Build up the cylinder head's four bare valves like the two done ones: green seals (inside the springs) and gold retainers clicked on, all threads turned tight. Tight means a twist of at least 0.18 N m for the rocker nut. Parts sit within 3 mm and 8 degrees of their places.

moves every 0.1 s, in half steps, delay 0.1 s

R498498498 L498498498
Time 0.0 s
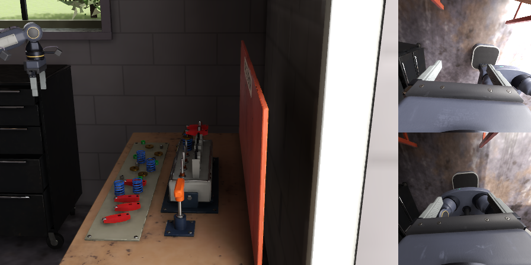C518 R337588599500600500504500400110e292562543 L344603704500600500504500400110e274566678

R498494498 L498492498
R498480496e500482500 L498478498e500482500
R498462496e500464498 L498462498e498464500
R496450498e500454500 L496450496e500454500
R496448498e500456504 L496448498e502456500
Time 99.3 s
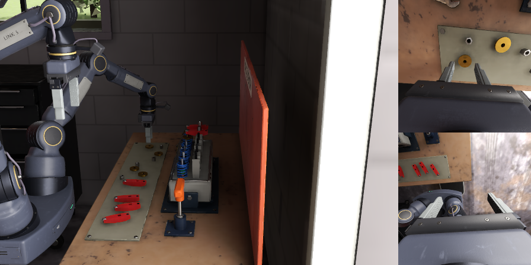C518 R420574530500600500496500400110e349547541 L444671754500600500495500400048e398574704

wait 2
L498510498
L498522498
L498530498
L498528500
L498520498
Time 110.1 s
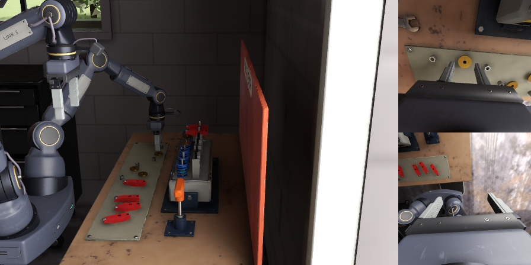C518 R420574529500600500496500400110e349547541 L456673731500600500495500400048e401570696

L498526498
L498520498
L498512498
hold
hold
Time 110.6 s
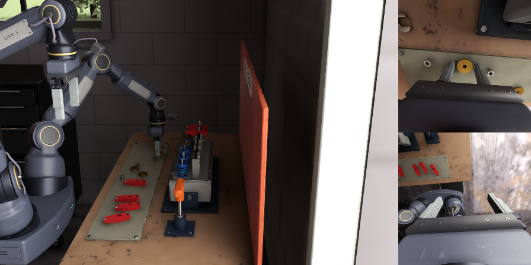C518 R420574529500600500496500400110e349547541 L456678731500600500495500400048e403572697

L498498500500500500460
L498498500500500500460
L498498498500500500460
hold
hold
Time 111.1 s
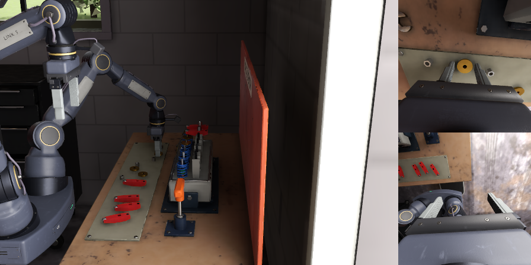C518 R420574529500600500496500400110e349547541 L456678731500600500495500400041e403572698

L498498498500500500463
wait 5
L498486500
L498470498
L501448494
L504432483
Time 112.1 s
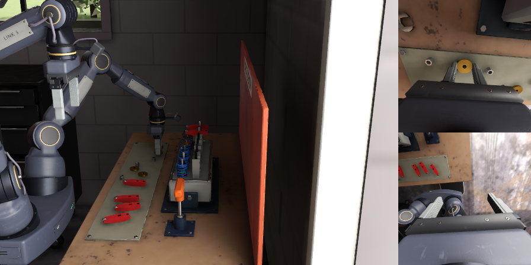C518 R420574530500600500496500400110e349547541 L456676731500600500495500400036e402571697

L510418465500496500500
L518412448500492500500
L525416431500492500500
L529424418500492500500
L533436414500492500500
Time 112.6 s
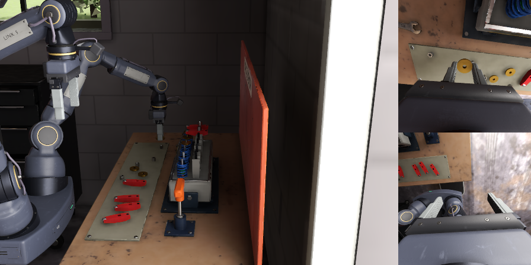C518 R420574529500600500496500400110e349547541 L461656720500600500499500400037e397563690

L534442410500492500500
L536448406500492500500
L536454402500492500500
L536462402500492500500
L538464401498490500500
